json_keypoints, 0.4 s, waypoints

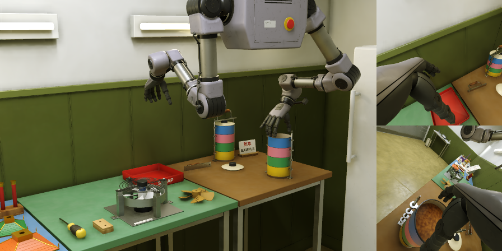R 234 -313 206, 0 3 -100, -23 97 3, 96, tips 19 -22 118, 26 102 123, 5 104 123, -15 98 120, -43 117 92. L 424 195 381, 4 -34 -94, -100 -3 -3, 96, tips 15 12 123, 26 -105 124, 5 -106 125, -16 -106 122, -40 -102 103. Base. Camera -1318 1079 664, 85 -49 -20, -50 -86 -1
{"right": {"points": [233.9, -315.9, 326.2, 247.6, -369.1, 204.8, 220.4, -256.4, 207.7], "thumb": [18.7, -22.0, 117.8], "index": [25.6, 101.8, 122.6], "middle": [5.0, 103.8, 123.1], "ring": [-15.4, 98.3, 120.3], "little": [-43.0, 116.6, 91.9]}, "left": {"points": [418.8, 235.8, 493.6, 365.6, 193.5, 378.9, 481.5, 196.6, 382.6], "thumb": [15.0, 12.0, 123.1], "index": [25.9, -105.4, 124.4], "middle": [5.0, -106.2, 125.3], "ring": [-16.1, -106.3, 121.7], "little": [-39.7, -102.0, 103.2]}, "base": [0.0, 0.0, 0.000]}

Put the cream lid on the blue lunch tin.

{"right": {"points": [234.0, -315.9, 336.2, 246.8, -369.3, 214.8, 221.2, -256.2, 217.8], "thumb": [15.7, -32.0, 110.9], "index": [27.2, 118.3, 116.8], "middle": [5.0, 118.5, 117.0], "ring": [-17.8, 118.3, 114.7], "little": [-45.1, 125.3, 81.7]}, "left": {"points": [418.7, 235.8, 493.6, 365.5, 193.6, 379.0, 481.4, 196.7, 382.7]}, "base": [0.2, 0.4, 0.000]}
